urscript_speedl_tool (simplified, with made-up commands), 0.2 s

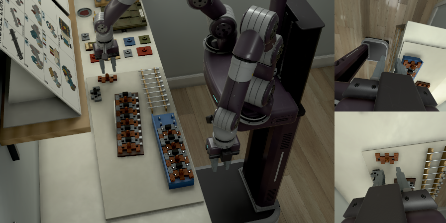R -244 1239 1432, 0 100 0, 96 0 27, 34. L 166 1187 899, 0 100 1, -98 0 -21, 30. Base. Camera 1331, 0 72 69, 100 0 0

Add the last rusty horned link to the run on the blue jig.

right: speedl(in_tool([0.058, -0.030, 0.072, 0.00, 0.00, 0.51]), a=5)
right: rq_move(163)
left: speedl(in_tool([0.000, 0.000, 0.000, 0.00, 0.00, 0.00]), a=5)
left: rq_move(174)
set_base([0.000, 0.000, 0.00])
